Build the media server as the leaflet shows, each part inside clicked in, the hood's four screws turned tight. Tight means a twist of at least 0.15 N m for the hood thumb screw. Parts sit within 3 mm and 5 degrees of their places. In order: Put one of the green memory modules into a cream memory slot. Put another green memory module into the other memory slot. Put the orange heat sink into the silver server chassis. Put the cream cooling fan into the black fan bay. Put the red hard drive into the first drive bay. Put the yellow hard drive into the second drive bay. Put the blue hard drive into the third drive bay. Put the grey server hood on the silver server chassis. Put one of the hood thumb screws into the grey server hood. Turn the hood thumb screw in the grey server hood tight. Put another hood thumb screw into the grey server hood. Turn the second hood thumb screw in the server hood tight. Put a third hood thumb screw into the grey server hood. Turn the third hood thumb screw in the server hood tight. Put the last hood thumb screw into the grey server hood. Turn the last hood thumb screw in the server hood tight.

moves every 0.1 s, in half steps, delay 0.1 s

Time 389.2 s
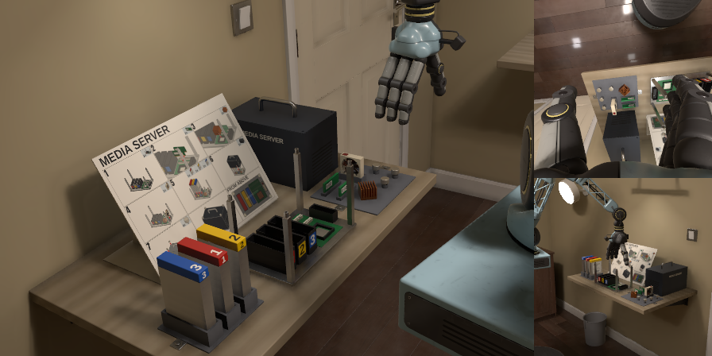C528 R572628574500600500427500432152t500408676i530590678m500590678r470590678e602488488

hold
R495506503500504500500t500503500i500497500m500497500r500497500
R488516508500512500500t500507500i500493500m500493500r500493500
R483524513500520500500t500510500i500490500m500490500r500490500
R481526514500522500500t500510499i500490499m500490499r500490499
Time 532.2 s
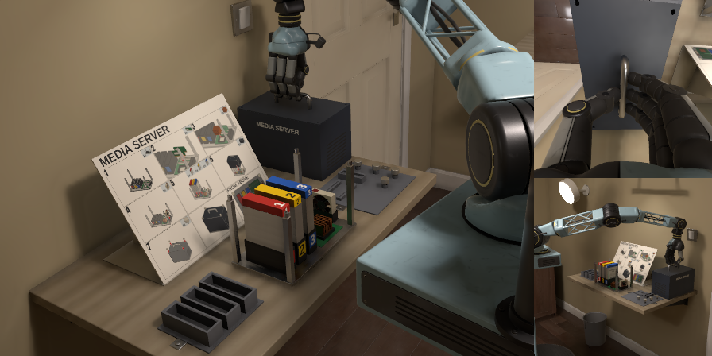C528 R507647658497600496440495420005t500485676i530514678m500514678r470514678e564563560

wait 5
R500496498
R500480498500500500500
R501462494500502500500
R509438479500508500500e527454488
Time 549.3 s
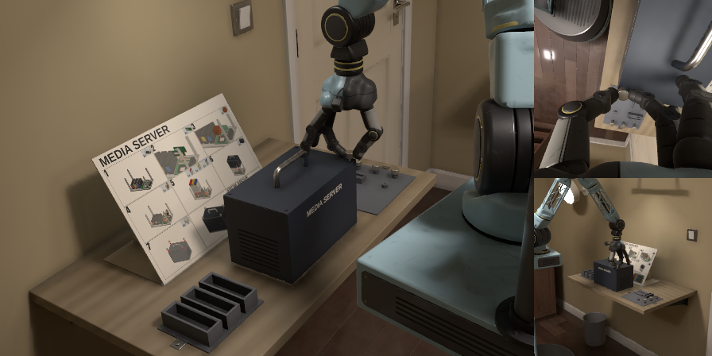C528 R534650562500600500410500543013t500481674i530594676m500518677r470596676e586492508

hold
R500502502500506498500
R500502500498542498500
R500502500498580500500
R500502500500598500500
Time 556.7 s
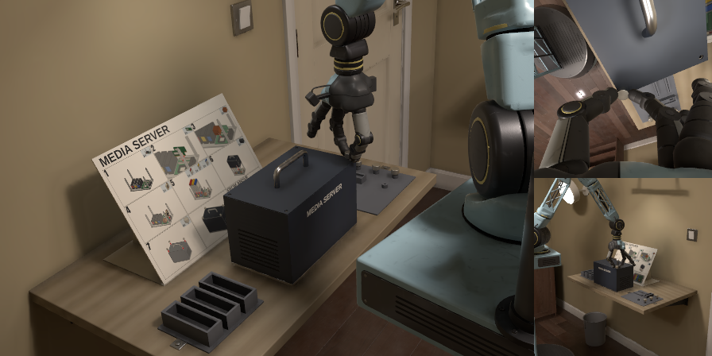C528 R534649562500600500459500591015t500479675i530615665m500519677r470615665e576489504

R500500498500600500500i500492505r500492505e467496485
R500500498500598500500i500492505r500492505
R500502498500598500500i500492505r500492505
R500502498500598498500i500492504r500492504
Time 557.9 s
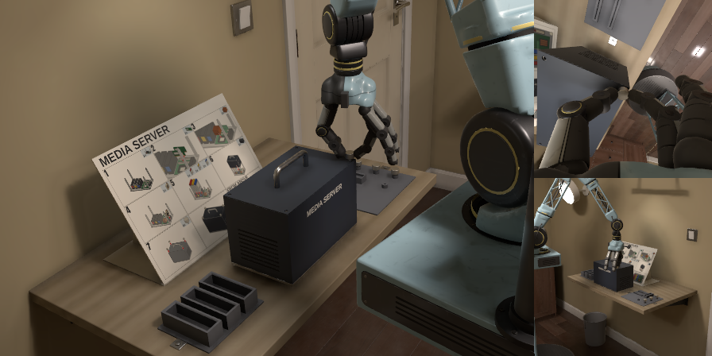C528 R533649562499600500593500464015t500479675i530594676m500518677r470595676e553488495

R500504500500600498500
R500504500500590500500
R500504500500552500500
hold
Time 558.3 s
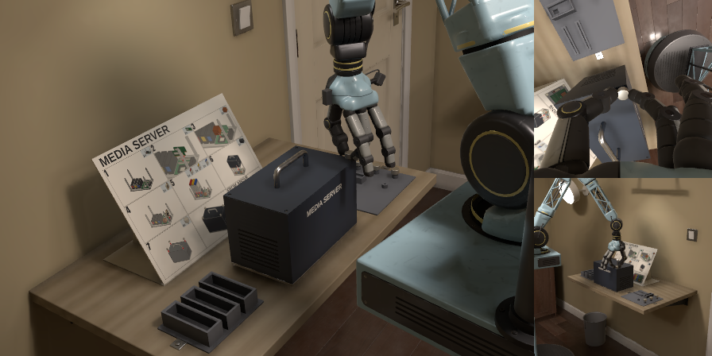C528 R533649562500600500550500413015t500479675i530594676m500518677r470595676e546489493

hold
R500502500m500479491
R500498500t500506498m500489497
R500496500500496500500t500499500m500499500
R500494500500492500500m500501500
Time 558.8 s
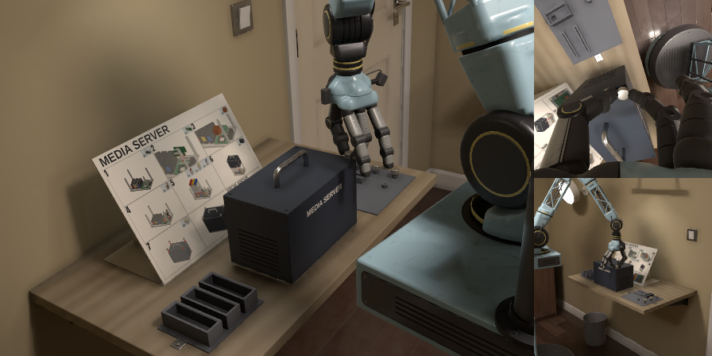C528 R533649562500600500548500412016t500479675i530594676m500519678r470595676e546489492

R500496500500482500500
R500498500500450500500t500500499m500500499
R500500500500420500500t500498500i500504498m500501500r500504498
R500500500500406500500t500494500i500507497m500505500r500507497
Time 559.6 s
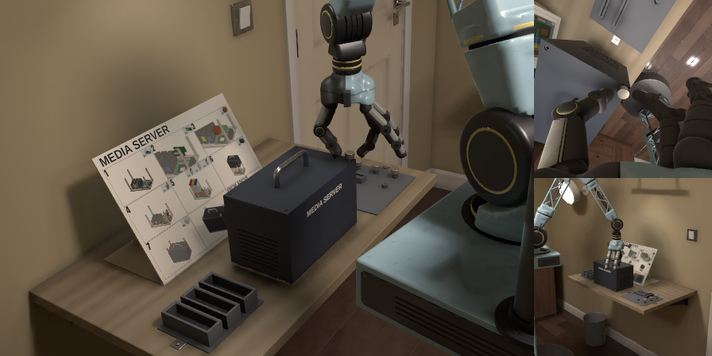C528 R533649562500600500600500495031t500472676i530612667m500526678r470612666e554488495

R500500500500404502500i500509493r500509493
R500500500500404502500i500507494
R502500500500402500500
R500500500500402500500
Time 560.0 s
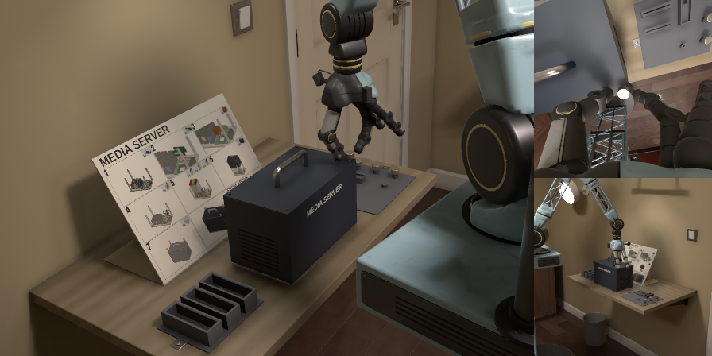C528 R533648562500600500577500564031t500472675i530623658m500526678r470623658e562488498

R498500498500404502500r500501499e538502514
R500500498500404502500
R504500501500404502500
R500500500500404500500
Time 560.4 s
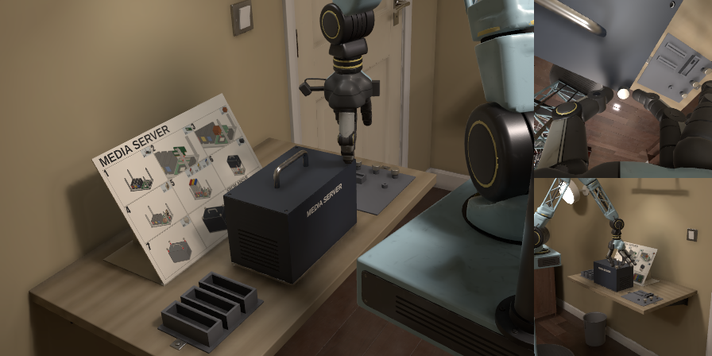C528 R534648562500600500514500599031t500472675i530624657m500526678r470624657e569488501

R500500500500402500500
R500500500500402502500e543508518
R500500502500404502500
R502500502500404500500
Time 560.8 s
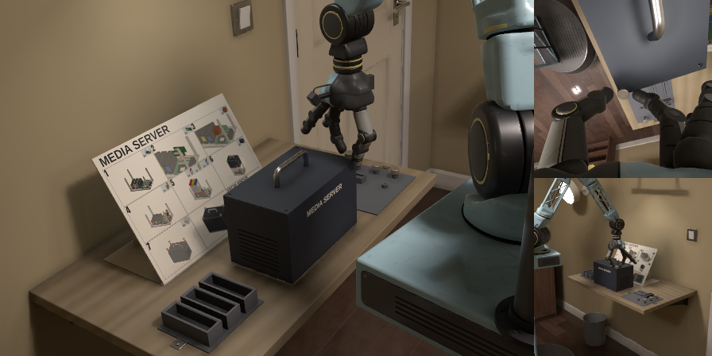C528 R533648562500600500450500587031t500472675i530624657m500526678r470625657e577489504

R500500500500416500500
R500500500500452500500
R500500500
hold
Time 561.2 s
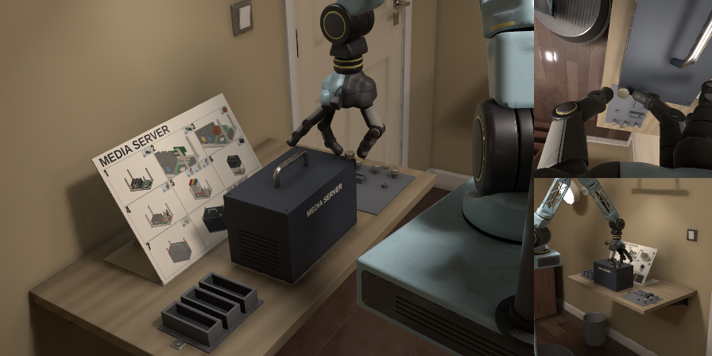C528 R534648562500600500411500545031t500472675i530624657m500526678r470625657e583491506

hold
R500500500500500502500t500502500m500498500
R500502500500498502500t500504500m500495500
R500504498500500500500
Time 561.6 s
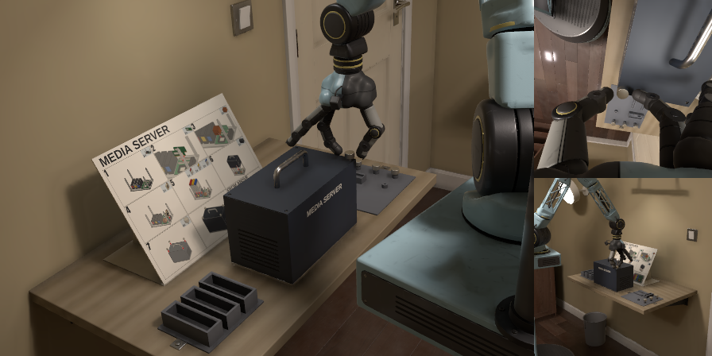C528 R534649562500600500411500545030t500472675i530624657m500526678r470625657e583491507

Rt500504500m500495500
Rt500504500m500495500
Rt500504500
Rt500504500m500499500
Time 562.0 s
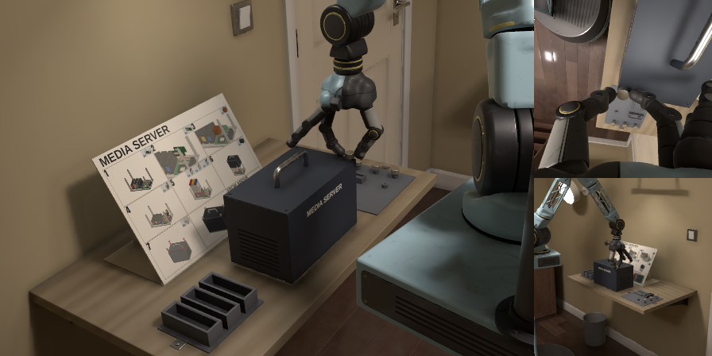C528 R534649562500600500411500545020t500477675i530624657m500520678r470625657e583491507

R500500500500508500500t500501501m500501500
R500500500500524500500t500504499i500498502m500491497r500498502
R500502500500544500500t500509496i500493506m500482493r500493506e486498497
R500502500500570500500t500514494m500475490
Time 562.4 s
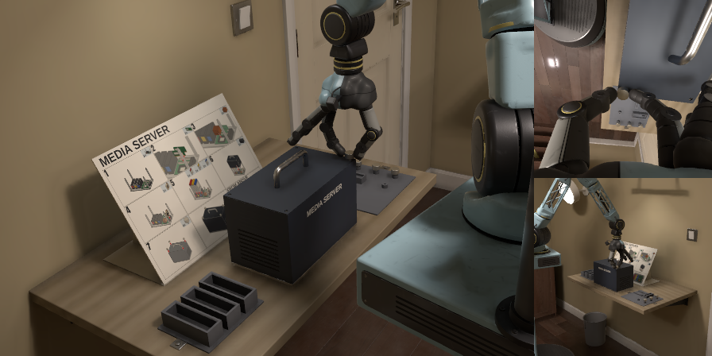C528 R533649562500600500417500556018t500478676i530624658m500519678r470624658e582491506

R500500500500590500500i500492506m500477490r500492506
R500500500500598498500t500514495i500492506r500492506
R500500498498600498500i500492506r500492506
R500500498500600500500i500492505r500492505e468496487
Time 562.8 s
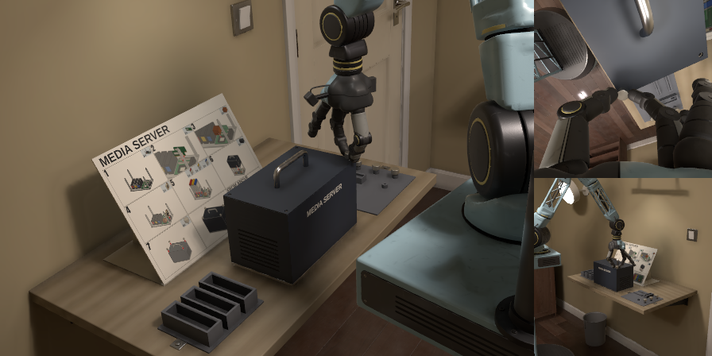C528 R533649562500600500471500596015t500479675i530614665m500518677r470614665e575489504

R500500498500600500500i500492505r500492505
R500500498500598500500i500492505r500492505
R500502498498596498500i500492505r500492505
R500502498498596498500i500492504r500492505
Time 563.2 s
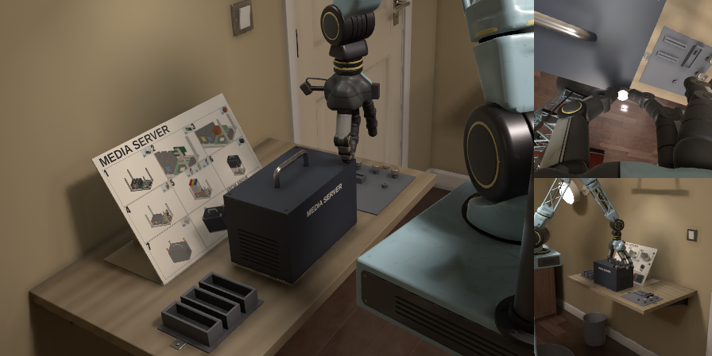C528 R533649562500600500544500590015t500480675i530605672m500518677r470605671e567488501

R500504498500596500500
R500504498500596500500e472500490
R500504498500598498500i500496502r500499500
R500504498500600498500
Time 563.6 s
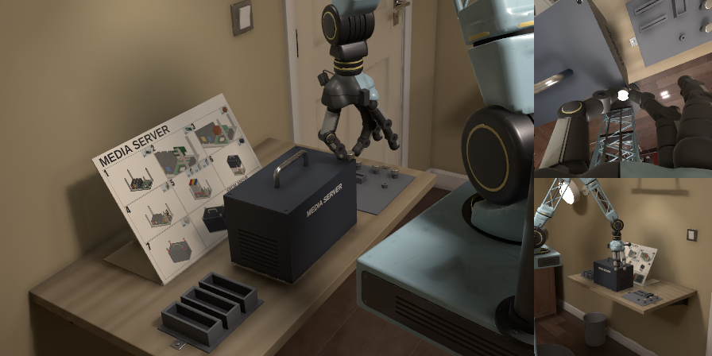C528 R533649562499600500593500536015t500479675i530598675m500518677r470598675e560488498

R498504498500600500500
R498504498498600500500m500478491r500498500e471504492
R498504498498600498500
R498504498500598498500r500497501
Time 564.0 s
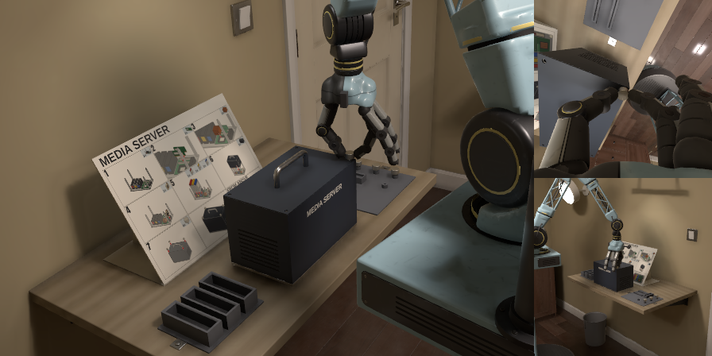C528 R533649562500600500592500462015t500479675i530595677m500518677r470597675e553488495

R498504498500598500500
R500504500500596500500
R498504500500562498500
R498504500500522498500
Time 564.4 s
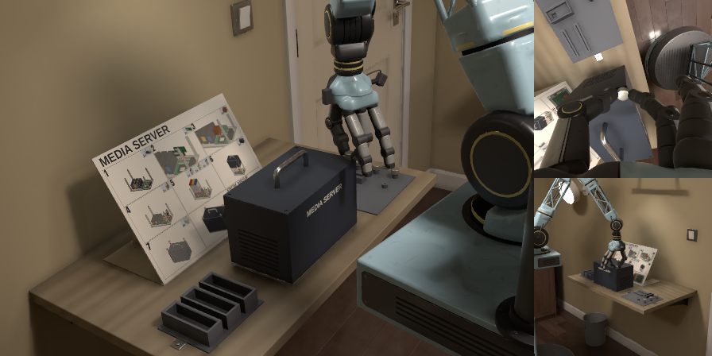C528 R533649562500600500545500411015t500480675i530595677m500518677r470595676e545489492

hold
hold
R498500500t500508497m500487496
R498496500500496500500t500501500m500499500
R500494500500490500500t500499500m500501500e498498498
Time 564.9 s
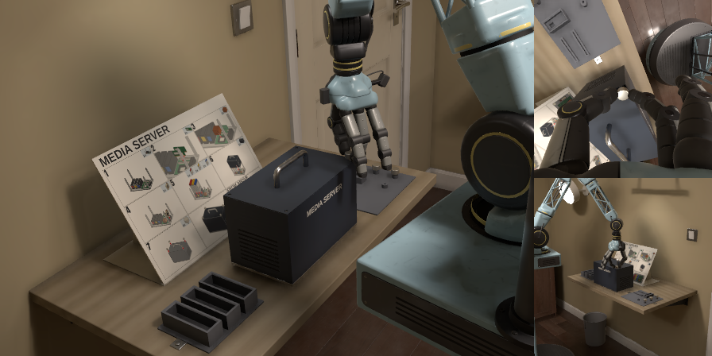C528 R533649562500600500541500409015t500479675i530595677m500518678r470595676e543489492

R500496500500480500500e498498498
R498498500500450502500t500499499m500500499
R500500500500418502500m500500499
R502500500500402500500t500495500m500503499
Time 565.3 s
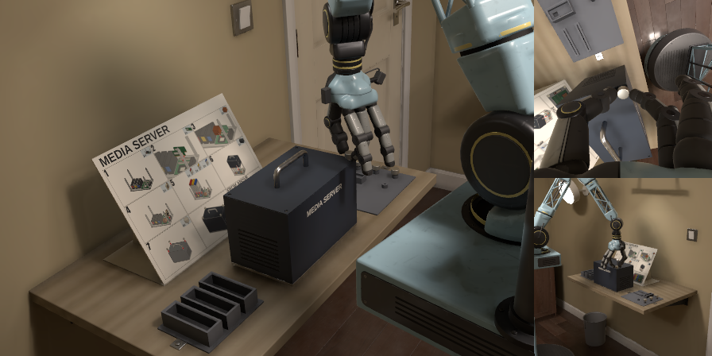C528 R533649562500600500558500418019t500478675i530594677m500521678r470595676e544489491

R500500498500400500500t500494501i500515492m500506500r500514493
R498500498500402500500i500522487r500517491
R500500498500402500500i500523486m500503501r500517490
R500500500500400500500t500498500i500515489r500516489
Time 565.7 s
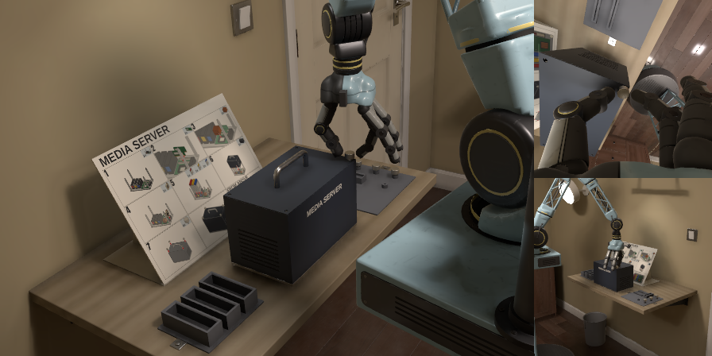C528 R533649562500600500598500479028t500473676i530606671m500525678r470605671e551488494

R500498500498400502500i500510492r500514490
R500498500498402502500i500506495r500511492
R500500500500402502500e538500514
R500500500500402502500i500502498r500502498
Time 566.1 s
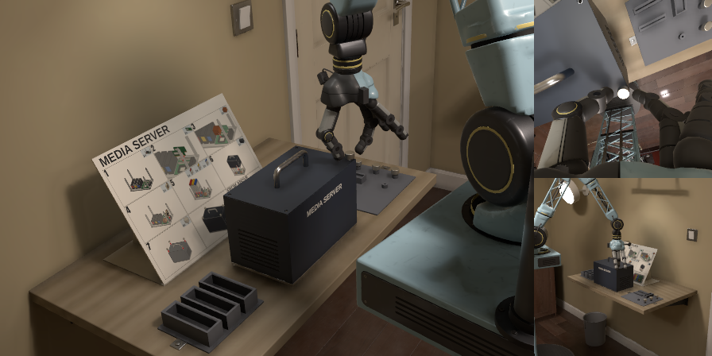C528 R533648562500600500585500553031t500472676i530623659m500526678r470623659e558488496

R502500500500402500500
R500500500500402500500r500503497
R498500498500402502500i500503497
R500500500500402502500e541504517
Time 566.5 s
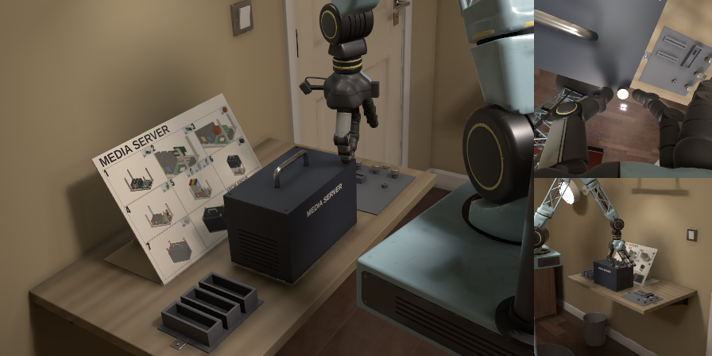C528 R533648562501600500526500597031t500471676i530622660m500526678r470622659e565488499

R502500500500402500500
R502500500500402500500
R500500500500400502500
R500500500500400502500
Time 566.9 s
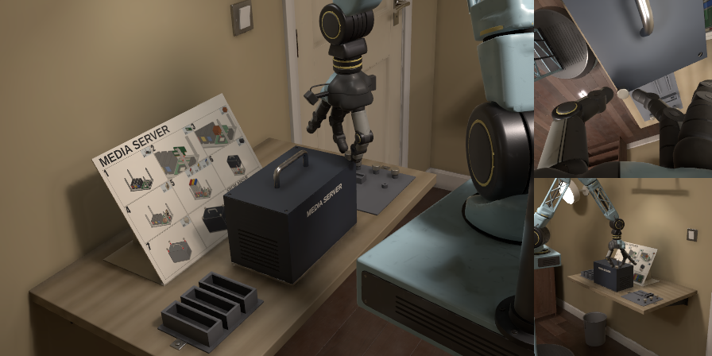C528 R533648562501600500453500588031t500471676i530622659m500526678r470622659e573489502

R500500500500408500500
R500500500500444500500
hold
hold
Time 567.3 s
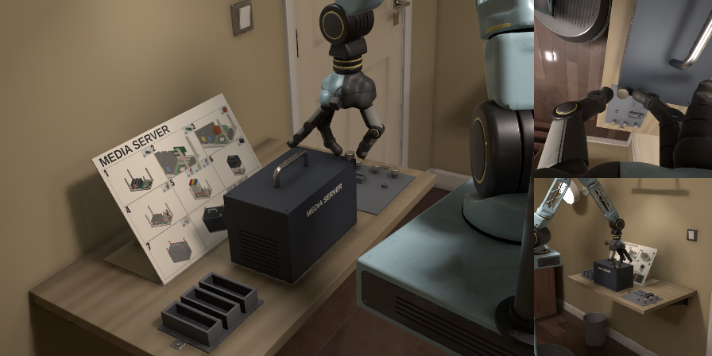C528 R533648562500600500410500543031t500471676i530622659m500526678r470622659e579490505

hold
R500502500500498500500t500501500i500503498m500498500r500502498
R500504500t500505500m500495500
Rm500495500
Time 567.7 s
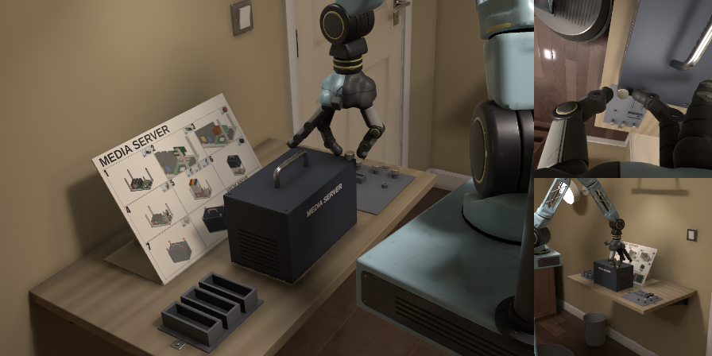C528 R534649562500600500409500542031t500471676i530623659m500526678r470622659e580490505

R500500500500502500500t500505500m500495500r500503497
R500500500t500505500m500495500
R500500500500500500500t500505500m500495500
R500500500500502500500t500505500m500499500
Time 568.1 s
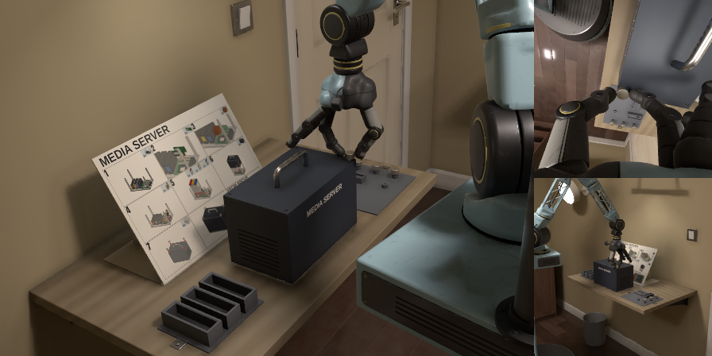C528 R533649562500600500410500543020t500477676i530624657m500520678r470621660e579490505

R500500500500508500500t500504498i500498502m500492497r500503498e503502503
R500502500500524500500t500510496i500493506m500483493r500499501
R500502500500542500500t500514494m500476489r500495504
R500500498500568500500i500492506r500492506
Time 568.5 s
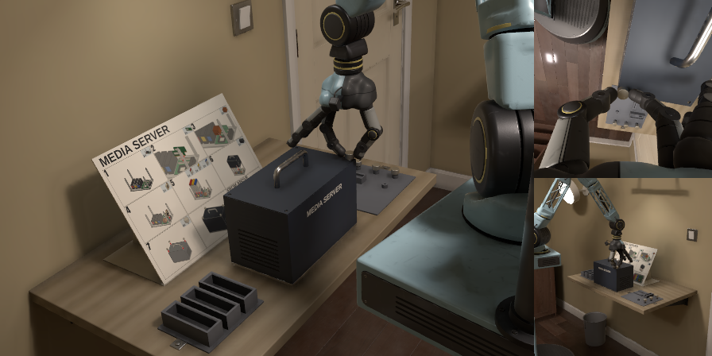C528 R534649562500600500414500550017t500479676i530623659m500519678r470622660e579490506

R500500498500588500500t500514494i500492506m500477490r500492506
R500500498500594500500i500492506r500492506
R500500498500596500500t500514495i500492505r500492505
R500500498498596498500i500492505r500492505e468496489
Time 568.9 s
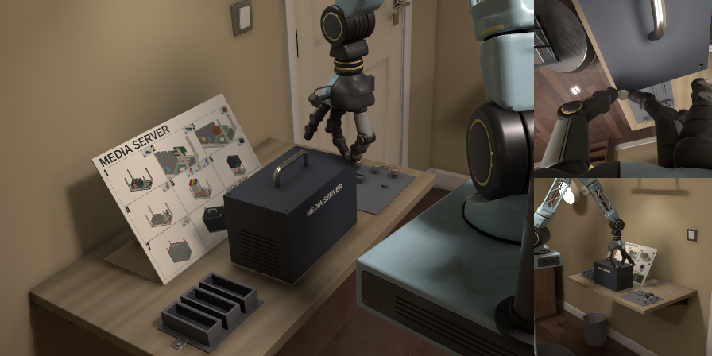C528 R534649562500600500457500590015t500480675i530613666m500518678r470613666e572489503

R500500498498596498500i500492505r500493504
R500500498500596500500i500492505r500493504
R500502498500596500500i500492505r500493504
R500502498500596498500
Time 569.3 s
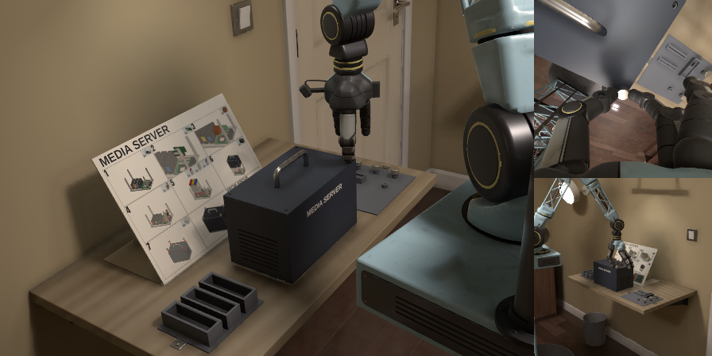C528 R534649562500600500520500598015t500480675i530605671m500518678r470605671e565488500

R500504500500596498500
R500504498500596500500e471502492
R500504498500596500500r500498501
R500504500500596500500
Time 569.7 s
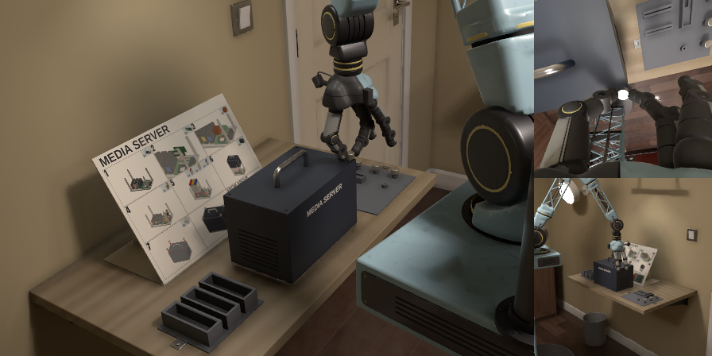C528 R533649562500600500586500551015t500480675i530598675m500518678r470599675e558488497

R500504500498596498500
R500504500498596498500
R500504500500596498500e469504491
R500504498500596500500
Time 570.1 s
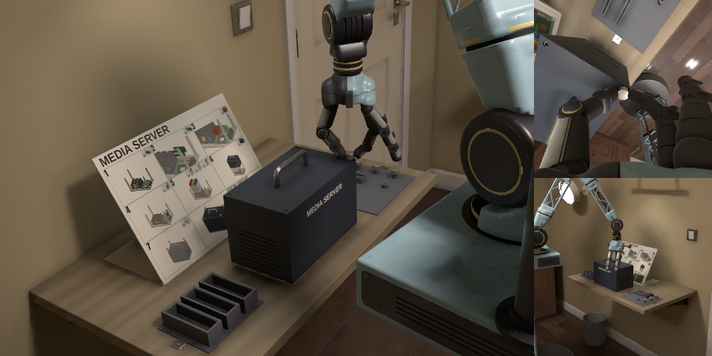C528 R533649562500600500598500481015t500480675i530598675m500518677r470598675e550488494

R500504500500598500500
R500504500500600498500
R500504500500584498500
R500504500500544500500
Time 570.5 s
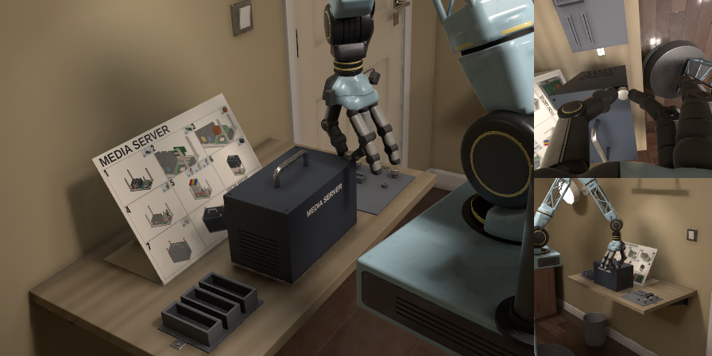C528 R533649562500600500559500419015t500480675i530598675m500518677r470598675e543489492

R500504500500512500500
hold
hold
R500500500t500508497m500486495
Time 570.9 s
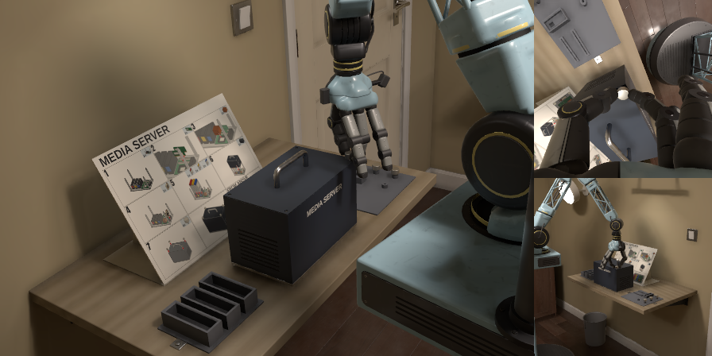C528 R533649562500600500541500409015t500480675i530598675m500518677r470598675e541490491

R500496500500496500500t500501499m500497499
R500496500500490500500t500499500m500501500
R500496500500480500500
R500496500500450500500t500499500
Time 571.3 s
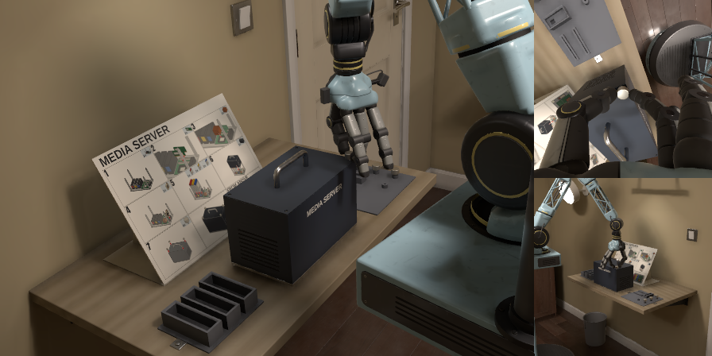C528 R533649562500600500545500411019t500478676i530598675m500520678r470598675e541489491

R500498500500420500500m500500499
R500500500500404500500t500496500m500503500
R500500500500402500500t500494500i500512493m500507500r500512493e540494515
R500500498500402500500i500515491m500507500r500516490
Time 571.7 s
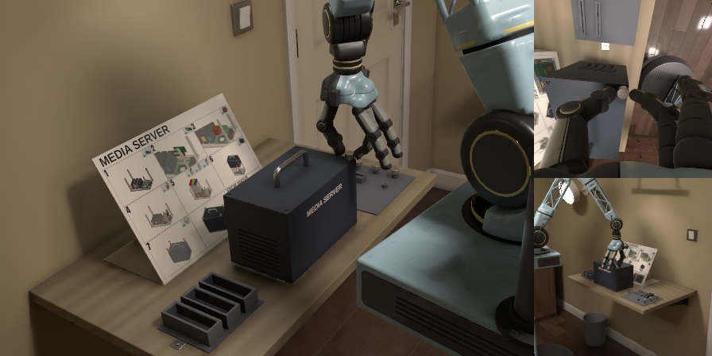C528 R533649562500600500588500453022t500476676i530598675m500522678r470598675e546488492

R502500498498402502500i500515490m500504500r500516490
R500500500498402502500i500513490m500501500r500515489
R500500500500402502500i500512490r500512491
R500498498500402500500i500510492r500509493
